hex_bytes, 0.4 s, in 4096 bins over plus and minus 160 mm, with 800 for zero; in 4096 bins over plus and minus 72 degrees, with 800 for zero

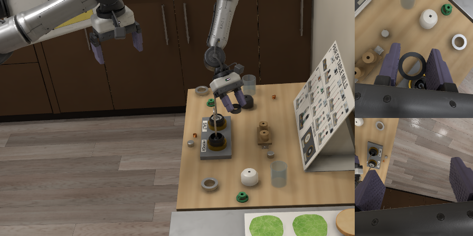R -222 664 1273, 0 100 0, -89 0 -45, 94. L 77 1079 1596, 33 71 -62, -88 1 -47, 38. Base. Camera 2127, -6 57 82, 99 11 0

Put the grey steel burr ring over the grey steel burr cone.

80080080080080080000066BA1D5CA8ED7FE715B32800800800
